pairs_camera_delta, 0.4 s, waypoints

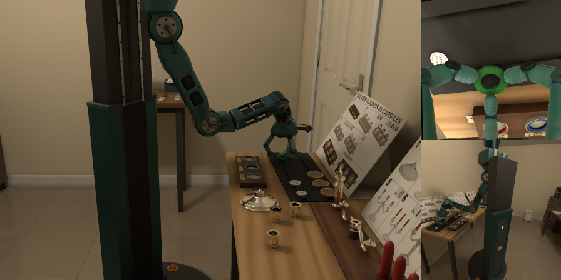R 277 68 1595, 0 95 32, -58 26 -77, 39, tips 0 -28 136, 24 14 136, -24 14 136. Base. Camera 602, 0 -95 -32

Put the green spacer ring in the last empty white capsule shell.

position x=-90 y=+22 z=-120 rotation rx=+0.0 ry=+0.0 rz=+0.1 grip=-15 thumb thumb_x=+0 thumb_y=+2 thumb_z=-1 index index_x=-4 index_y=-3 index_z=-2 middle middle_x=+4 middle_y=-2 middle_z=-2 | base forward=+0 left=+0 turn_left=+0.0
